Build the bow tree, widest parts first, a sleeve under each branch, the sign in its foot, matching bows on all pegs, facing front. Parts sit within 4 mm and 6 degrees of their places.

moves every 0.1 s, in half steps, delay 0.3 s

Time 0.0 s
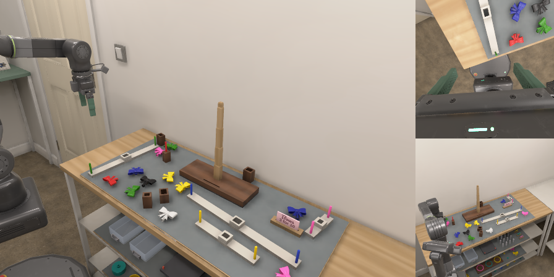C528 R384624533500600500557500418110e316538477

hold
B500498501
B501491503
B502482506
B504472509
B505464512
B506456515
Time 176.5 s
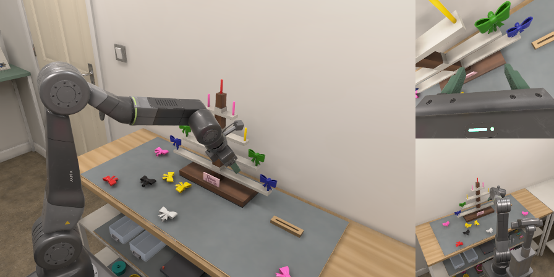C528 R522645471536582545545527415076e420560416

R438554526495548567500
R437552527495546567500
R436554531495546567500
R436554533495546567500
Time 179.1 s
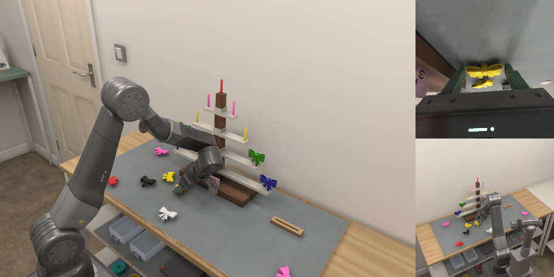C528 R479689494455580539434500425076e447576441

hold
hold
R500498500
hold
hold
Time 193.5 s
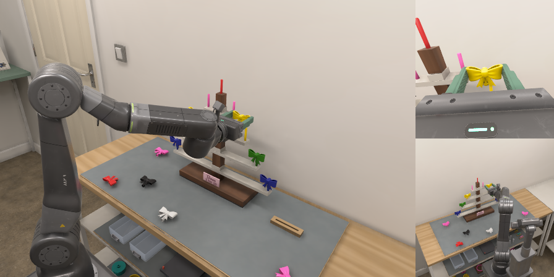C528 R535607486563500578578501437064e423560411

hold
hold
hold
hold
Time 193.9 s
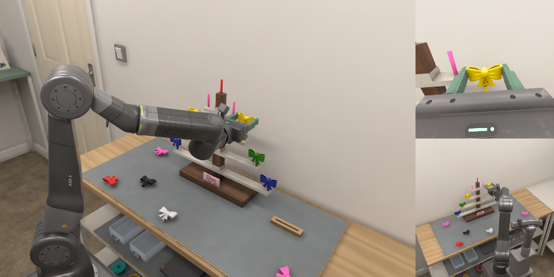C528 R537609487563500578578500437064e424560412

R496498501
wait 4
R498500501
R498502501
R498504500
R498504500
R498506500
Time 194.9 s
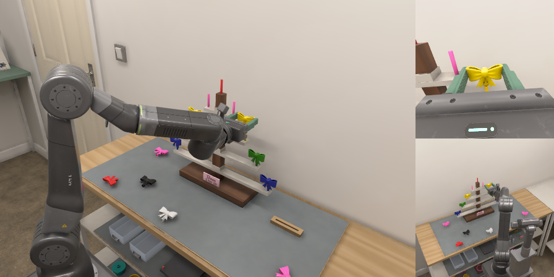C528 R537609487563500578578500437064e424560412

R498506500
R498508500
R498508500
R498510500
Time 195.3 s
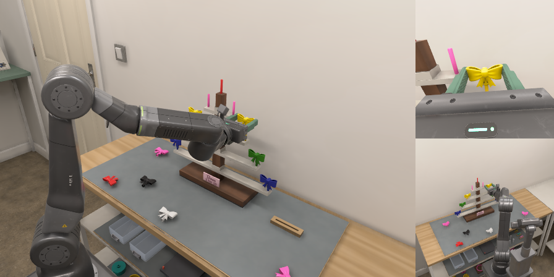C528 R537610487563500578578500437064e425560412

R498510500
R498510500
R498510500
R498510500
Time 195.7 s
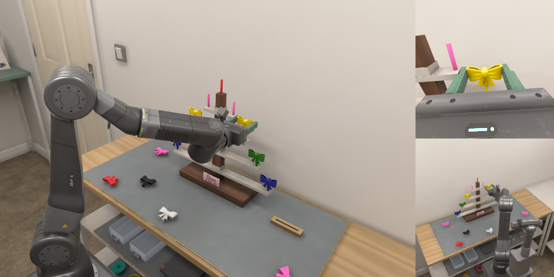C528 R537612487563500578578500437064e426561412

R498510500
R498510500
R498510500
R498510500
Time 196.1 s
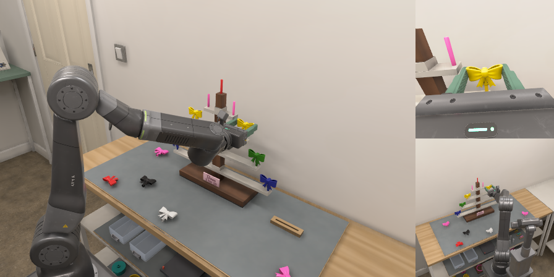C528 R537615487563500578578500437064e428561413

R498508500
R498508500
R498508500
hold
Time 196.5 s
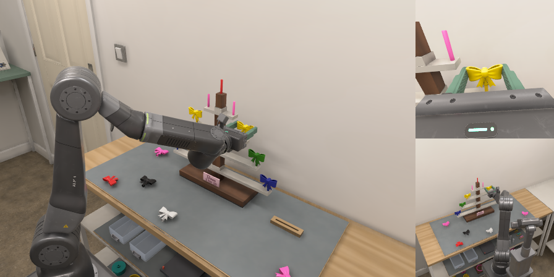C528 R537617487563500578578500437064e429562413

hold
hold
R498498501500500498510
R498498501500500498508
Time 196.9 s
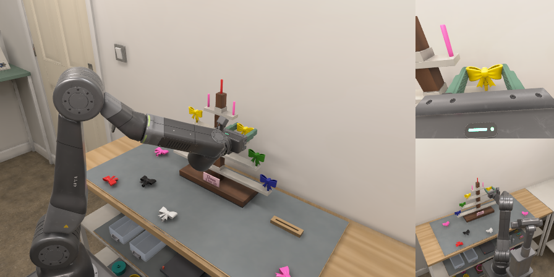C528 R537619487563500578578500437064e430562413

R498500500
hold
hold
hold
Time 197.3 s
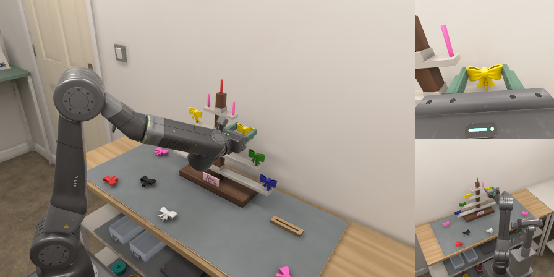C528 R537619487563499578578500437071e430562413

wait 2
R488498489
R477498476
R464500456498498501500
R457506442493498502500
R459518426483496504500
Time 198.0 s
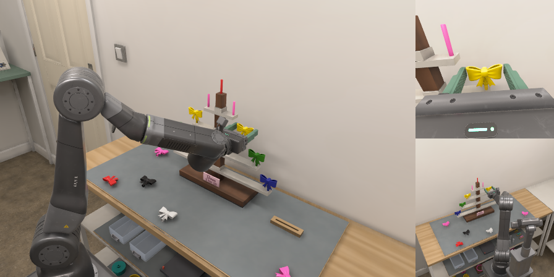C528 R536619486563499578578500437072e428561412

R465532417469492507500
R475544417459488508500
R487550420454488511500
R496552425450488512500
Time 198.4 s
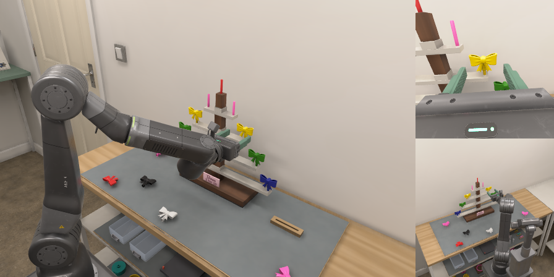C528 R527622472561508579579496439072e418559407

R502554426443486512500
R506556427439484513500
R512558427436484515500
R517560426434484514500
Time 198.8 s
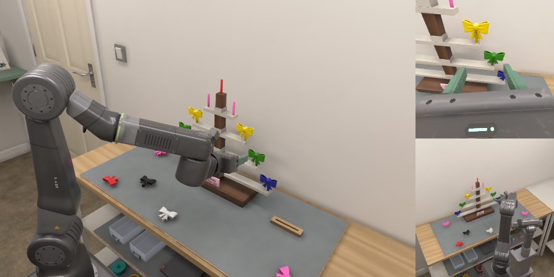C528 R525632455552539576585483451072e416558406

R523562425430482515500
R530562423426482516500
R536564424424482516500
R543564426424482516500
